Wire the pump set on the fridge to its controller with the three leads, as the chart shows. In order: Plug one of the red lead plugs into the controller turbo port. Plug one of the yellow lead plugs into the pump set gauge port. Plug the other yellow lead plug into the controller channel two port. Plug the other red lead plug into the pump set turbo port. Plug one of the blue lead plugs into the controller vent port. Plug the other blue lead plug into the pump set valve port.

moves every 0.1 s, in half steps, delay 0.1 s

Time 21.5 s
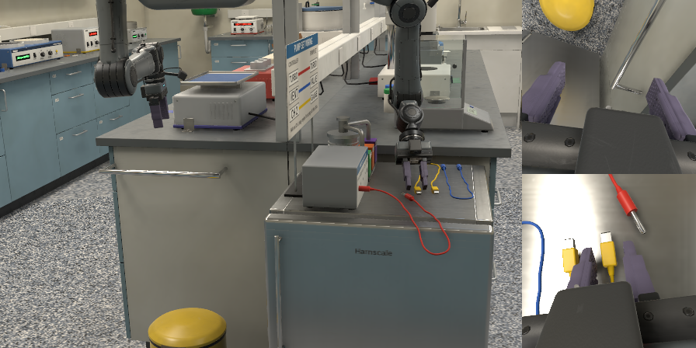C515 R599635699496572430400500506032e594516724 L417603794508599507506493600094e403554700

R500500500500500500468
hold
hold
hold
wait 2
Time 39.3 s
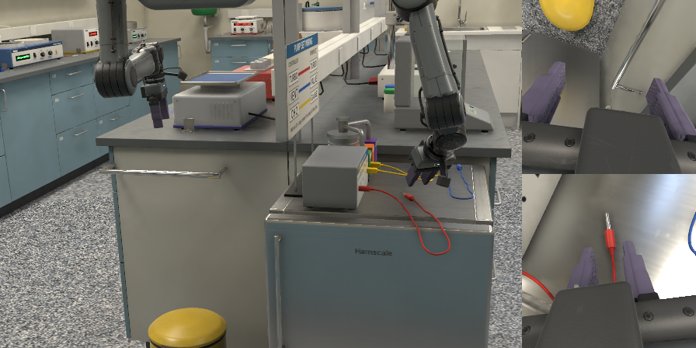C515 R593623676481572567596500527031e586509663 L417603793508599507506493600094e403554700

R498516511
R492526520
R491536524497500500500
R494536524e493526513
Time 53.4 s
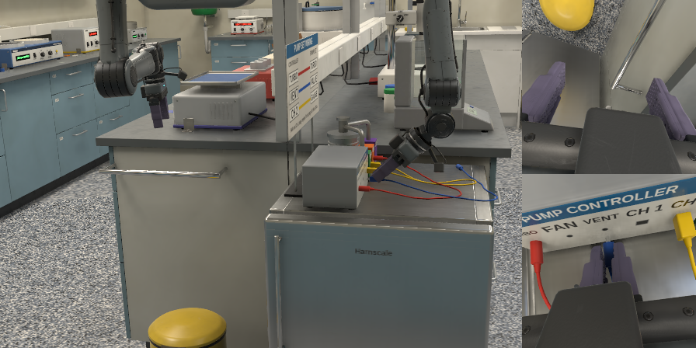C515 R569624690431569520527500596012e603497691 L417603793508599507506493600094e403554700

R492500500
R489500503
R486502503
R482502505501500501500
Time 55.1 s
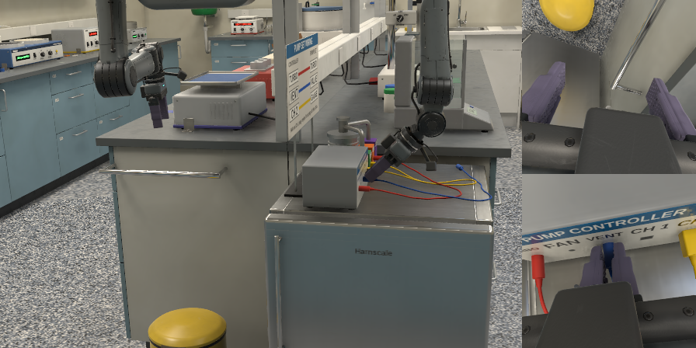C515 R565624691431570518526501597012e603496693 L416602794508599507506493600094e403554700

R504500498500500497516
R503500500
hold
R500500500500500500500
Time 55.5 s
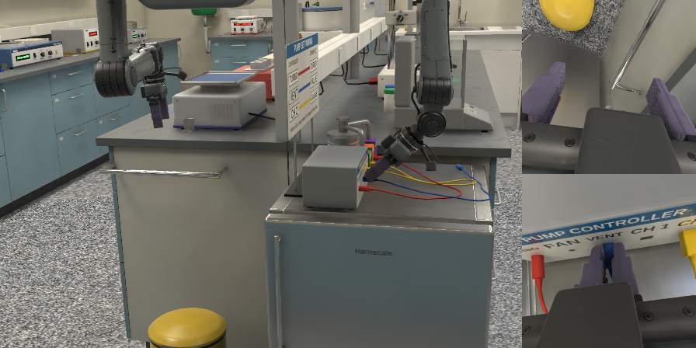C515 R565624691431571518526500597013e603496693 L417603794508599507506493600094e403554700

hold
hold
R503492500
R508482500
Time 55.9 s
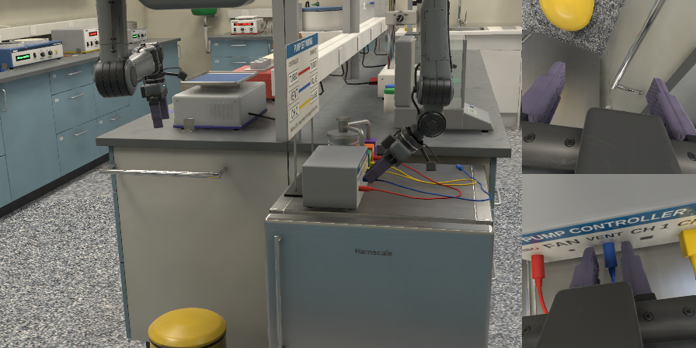C515 R565624691431570518526500597028e603496693 L417603793508599507506493600094e403554700

R517470502500502500500
R527462509499508499504
R546464524497516497500
R565470542496526496500
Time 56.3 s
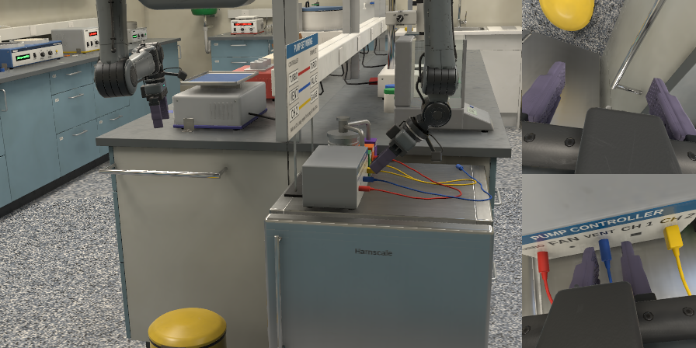C515 R570617693433571521530501595028e605490693 L417603793508599507506493600094e403554700

R584482559494536495500
R594492572494544495500
R599498576491548495500
R599500576491548495500
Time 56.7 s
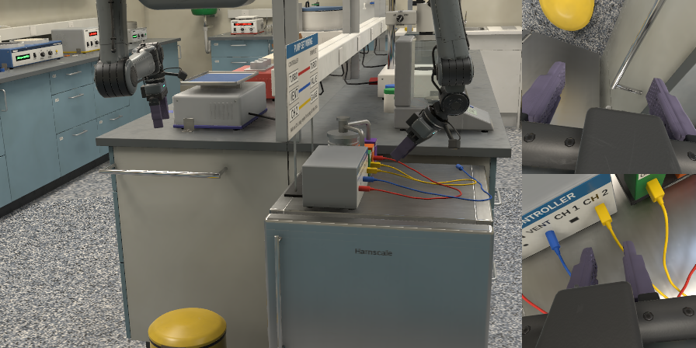C515 R589614707444575535556504583032e606485693 L417603793508599507506493600094e403554700

R602504576493548493500
R600508574491548492500
R600514574491546492500
R600520574491546492500
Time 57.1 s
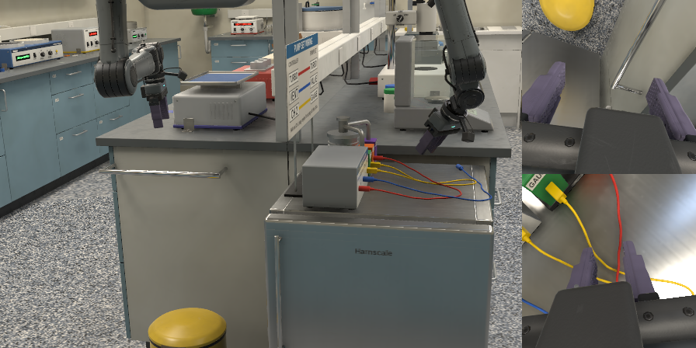C515 R611615724463580547582505557032e606486694 L417603793508599507506493600094e403554700

R599522570491546492500
R597522569493546493500
R588522561493542493500
R575518551493536493500
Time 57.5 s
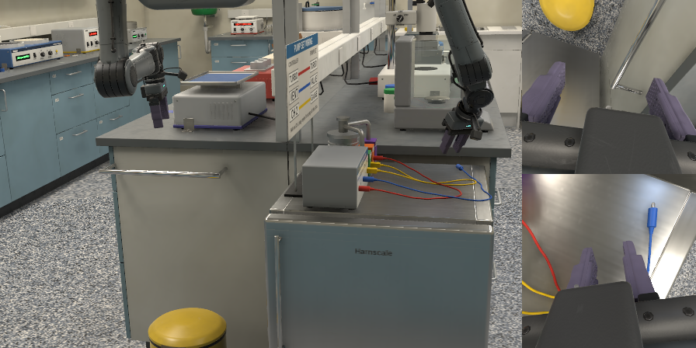C515 R633620739484585551597503525032e605492696 L417603793508599507506493600094e403554700

R554512536494526495500
R533508523497516497500
R516504509
hold
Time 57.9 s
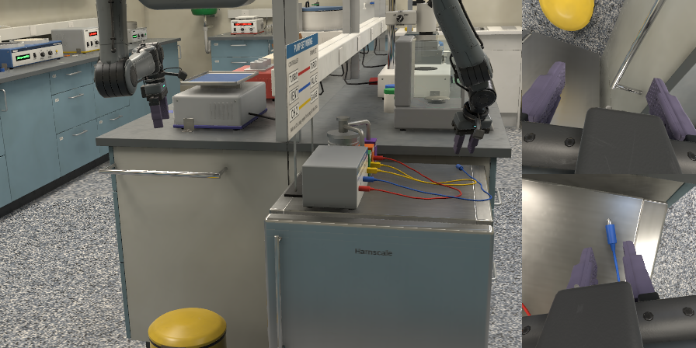C515 R643622747495586550600501508032e604497699 L417603794508599507506493600094e403554700

R500500500
hold
R499502501
R499508504
R499518507
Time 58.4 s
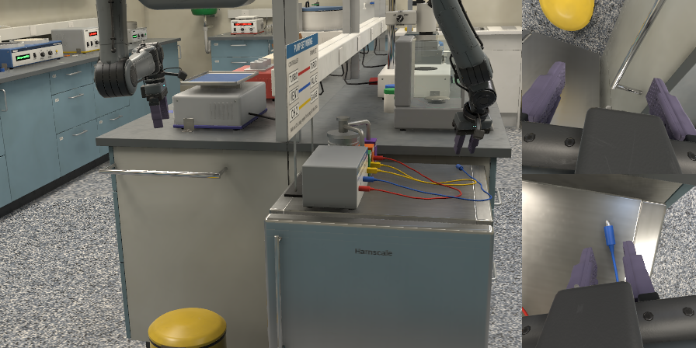C515 R643622747496587550600500508032e604497699 L417603793508599507506493600094e403554700

R498532514499502499500
R498542520
R498542520
R498536514501500499500
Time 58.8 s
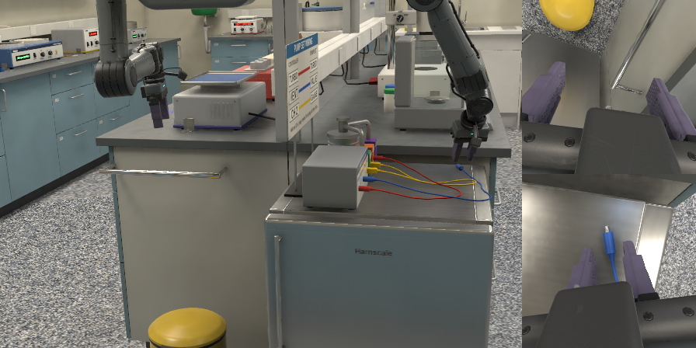C515 R643630750496587549600500507032e601505701 L417603794508599507506493600094e403554700

R499528510
R500520506
R502512504
R500508503
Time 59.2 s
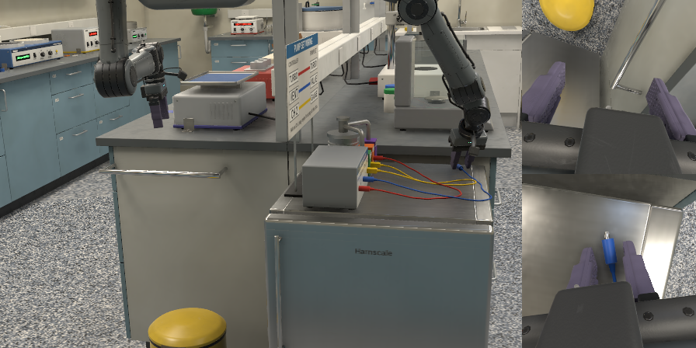C515 R643635752497586550600500507032e598513704 L417603794508599507506493600094e403554700

R500504500
hold
R500500500500500500468
hold
R500502500
hold
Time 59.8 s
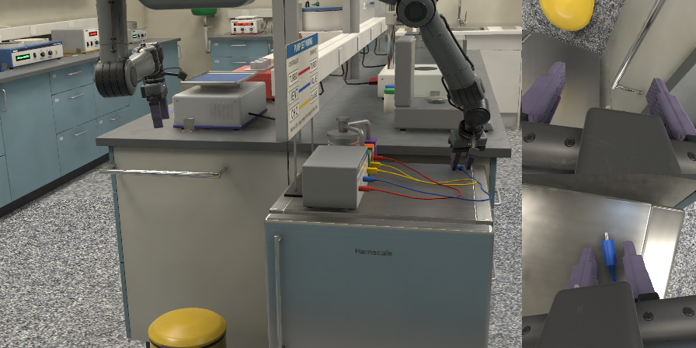C515 R643636753497586550600499507032e597514705 L417603793508599507506493600094e403554700

R500500500
hold
hold
hold
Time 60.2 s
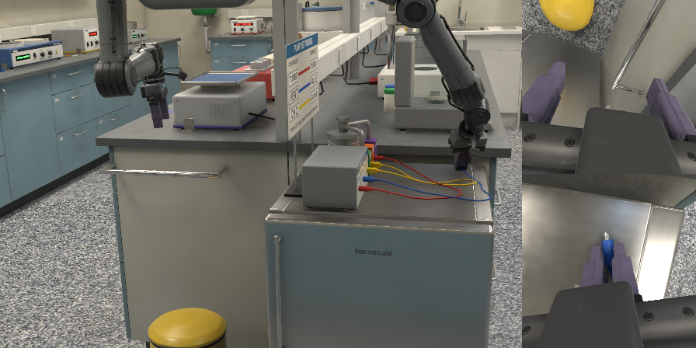C515 R643636753497586550600500507012e597515705 L417603794508599507506493600094e403554700

R500494500
R499484501
R494468503500492500500
R485456505500484500500
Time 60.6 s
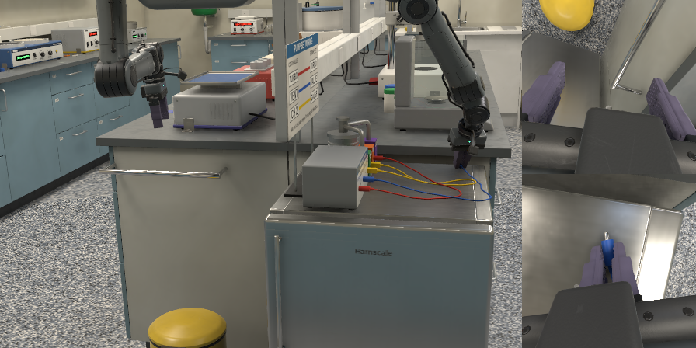C515 R642634753497586550600499508012e598512704 L417603793508599507506493600094e403554700

R469452512500470500500
R448454520499458501500
R427468528499446501500
R413482531500438500500
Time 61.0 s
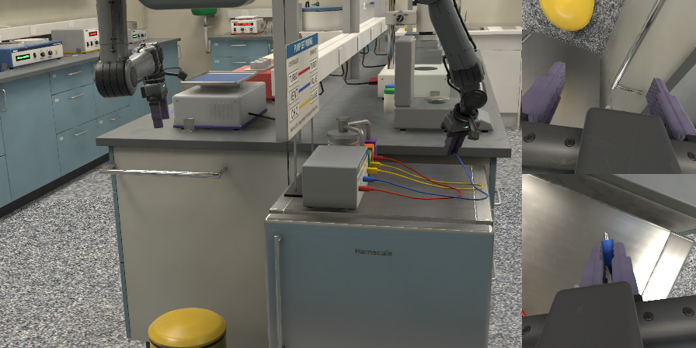C515 R634624756484587547594499533012e603500703 L417603793508599507506493600094e403554700

R404492533500434500500e507484531
R404496533499432501500
R406498536499434501500
R409504530499438501500
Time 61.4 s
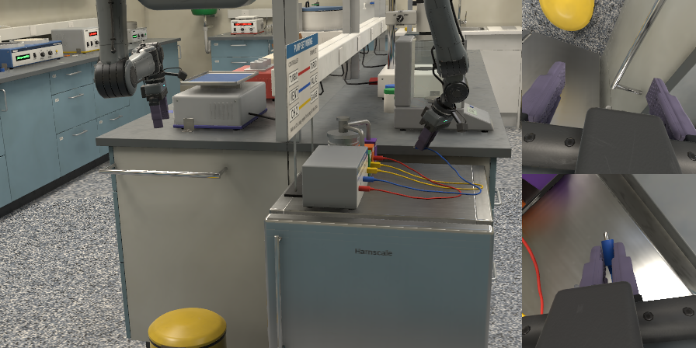C515 R613622763463587533566499575012e605496709 L417603794508599507506493600094e403554700

R417510524499444501500
R431514521500454500500
R451516514500468500500
R465516508500482500500
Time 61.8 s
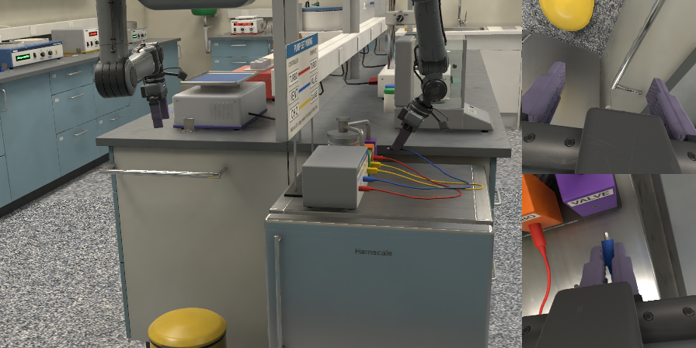C515 R596624768453587517533500594012e603499718 L417602794508599507506493600094e403554700

R479510505500492500500
R489504503500496500500
hold
hold
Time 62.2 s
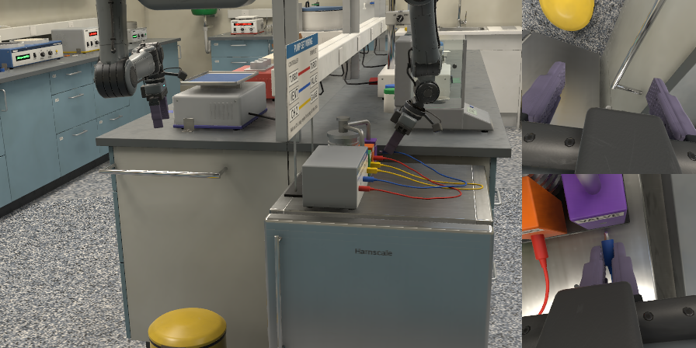C515 R592626769452587513527500596012e602501722 L417603793508599507506493600094e403554700

hold
R497502500
R492502500500498500500
R487502502
R486500503499498501500
R482500505500498503500
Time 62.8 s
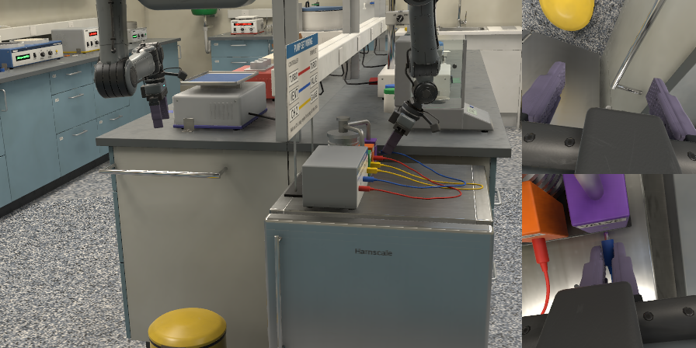C515 R590627769452587513526500597012e602501722 L417603793508599507506493600094e403554700

R479500508
R475502509502500504500
R471502511503498506500
R469502512
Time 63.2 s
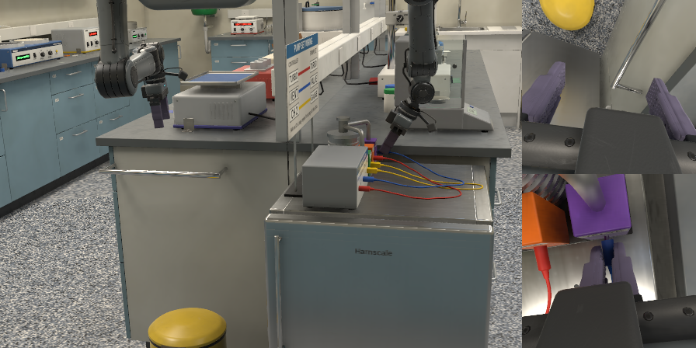C515 R588627770452587513525500597012e602502722 L417603793508599507506493600094e403554700

R468502514502498507500
R473502511
hold
hold
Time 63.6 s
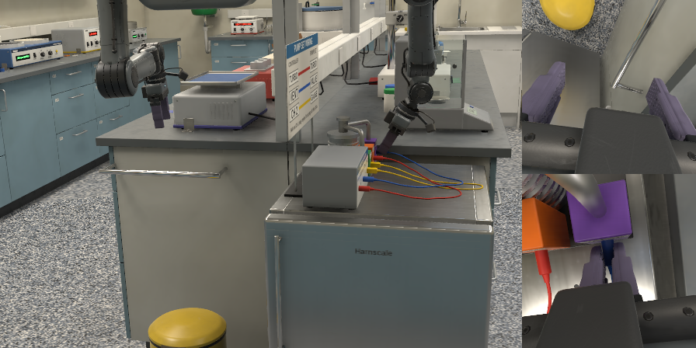C515 R587627770451587512525500597012e601502722 L418603793508599507506493600094e403554700

R490502505500500503500
R504500498500500500500
R507500496
hold
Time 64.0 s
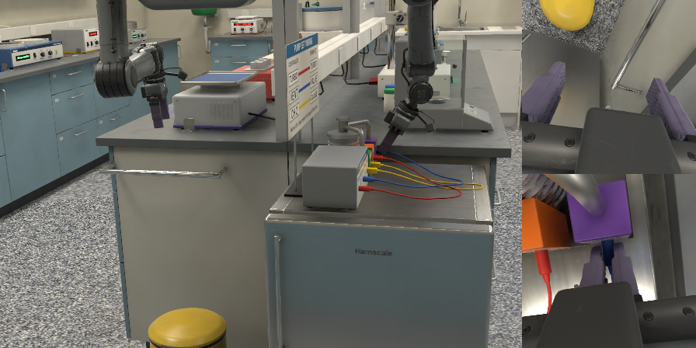C515 R587627770451587512525501597012e601501723 L416603793508599507506493600094e403554700

R506500497499502499500
hold
R507500498500500497500
hold
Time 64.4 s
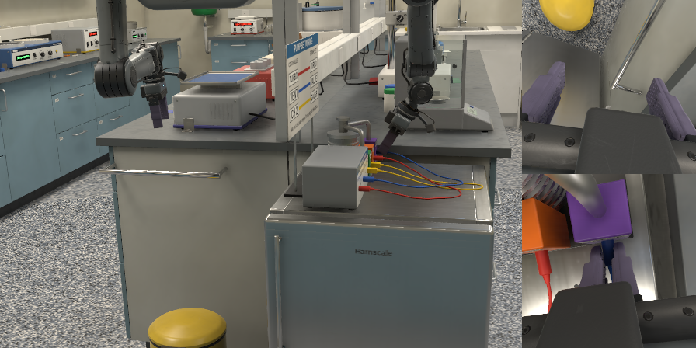C515 R587627770451586512525500597012e601502722 L416602794508599507506493600094e403554700

R506500497499500499516
hold
R504500498
R501500499
hold
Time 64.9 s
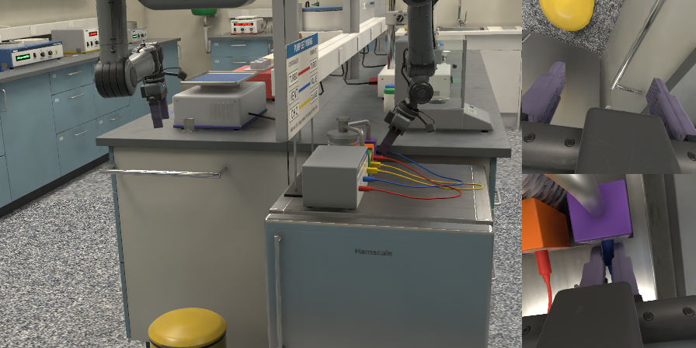C515 R587627770451586512525501597012e601502722 L417602794508599507506493600094e403554700

hold
R500500500501500501500
R503494500
R507484498
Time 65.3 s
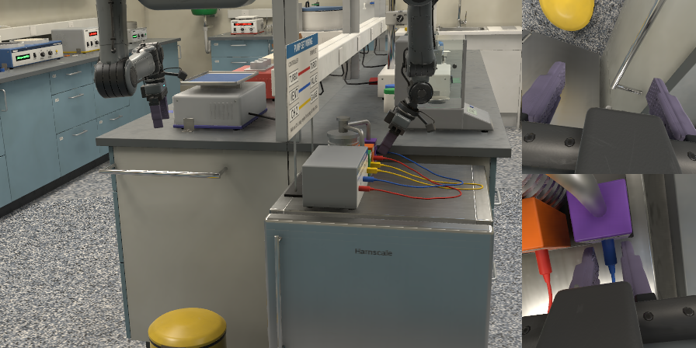C515 R587627770451586512525501597028e601502722 L417603794508599507506493600094e403554700

R513470495
R518458489500500500540
R531442485500500500540
R539430479500500500540
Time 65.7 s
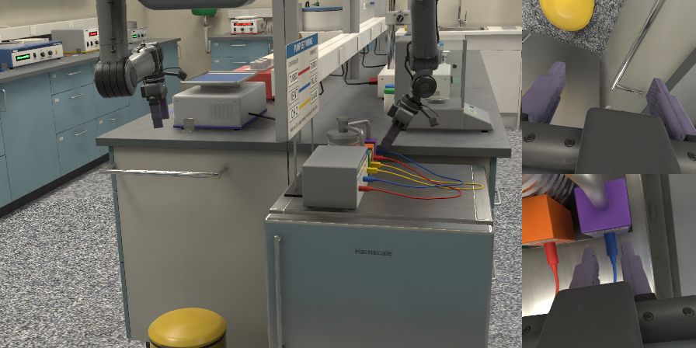C515 R590620769451586512525500597028e604497719 L417603794508599507506493600094e403554700

R547422473500500500540
R548418469500498500540
R543422472499498501533
R533432479499500501500
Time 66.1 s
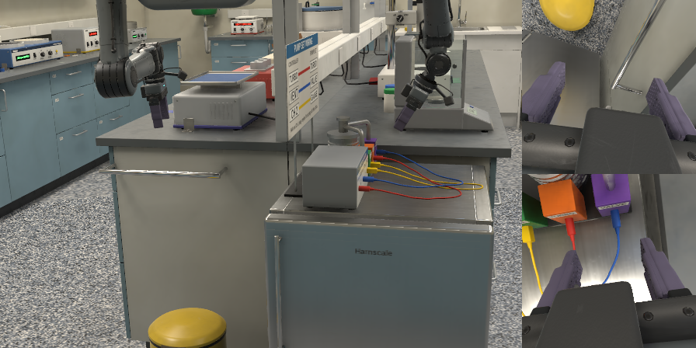C515 R600604763452587512525500597075e607486709 L417603793508599507506493600094e403554700

R525450488
R517470491
R506486497
hold
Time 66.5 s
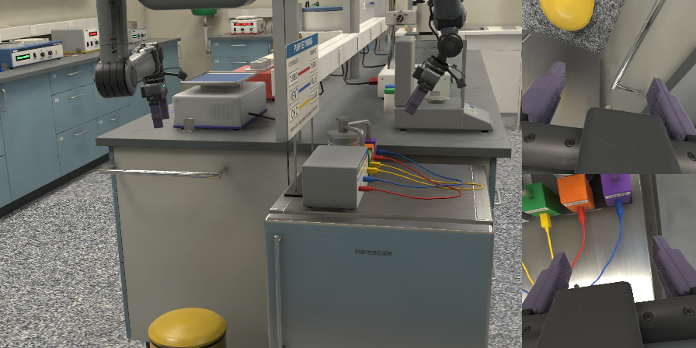C515 R606592760452587512525500597094e607480703 L417603793508599507506493600094e403554700

hold
hold
hold
hold
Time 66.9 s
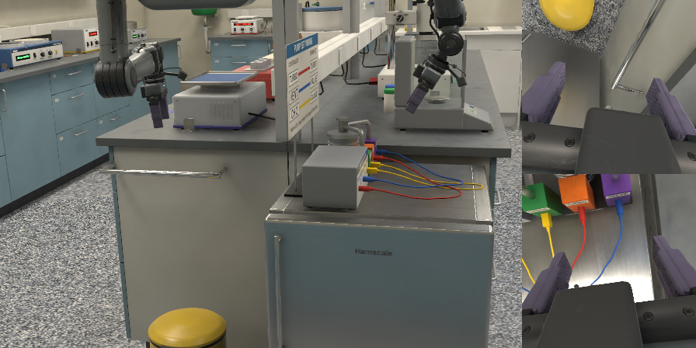C515 R606592760451587512525501597094e607480703 L417603793508599507506493600094e403554700

hold
hold
hold
hold
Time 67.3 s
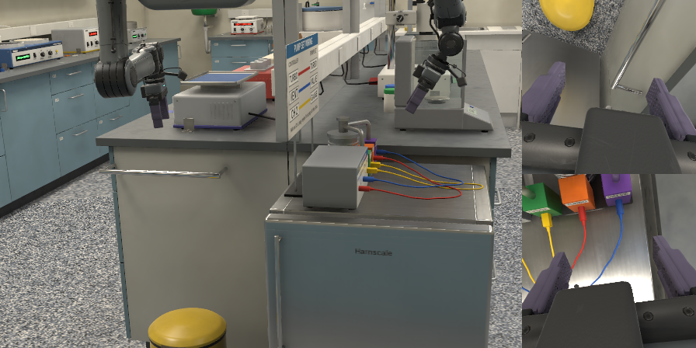C515 R606592760451587512525501597094e607480703 L417603793508599507506493600094e403554700

done
